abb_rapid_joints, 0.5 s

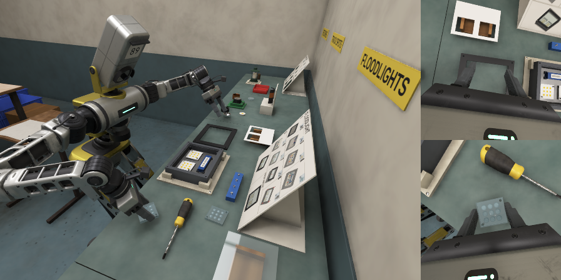R joints 65 83 -58 116 -80 70 -20, 420 -303 34, 31 38 -87, 78 -63 0, 59. L joints 100 72 -73 127 -100 89 54, 434 280 144, 57 0 -82, 0 -100 0, 64. Torso joints 238. Base. Camera 769 -668 566, -33 80 -50, 92 40 4
T_ROB_R: MoveAbsJ [64.7,82.7,-57.7,115.6,-80.2,70.4,-20.2], vmax, fine, tool0;
T_ROB_R: g_MoveTo 58.8;
T_ROB_L: MoveAbsJ [99.9,72.1,-73.0,126.8,-100.2,88.9,53.8], vmax, fine, tool0;
T_ROB_L: g_MoveTo 64.0;
Set_torso [237.5];
Set_base [0.0,0.0,0.0];

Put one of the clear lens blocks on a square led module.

T_ROB_R: MoveAbsJ [75.1,71.2,-59.2,124.1,-91.3,79.6,13.9], vmax, fine, tool0;
T_ROB_R: g_MoveTo 48.9;
T_ROB_L: MoveAbsJ [99.9,72.1,-73.1,126.8,-100.3,88.8,53.8], vmax, fine, tool0;
Set_base [0.1,0.0,0.0];
